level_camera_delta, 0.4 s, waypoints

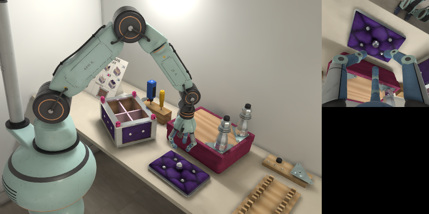R 141 734 926, 0 100 0, -67 0 75, 46, tips 0 -31 147, 27 15 147, -27 15 146. Base. Camera 903, 3 51 86, 100 -6 0

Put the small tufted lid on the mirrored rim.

R501584499500492500501i501500500m501500500 B500500500
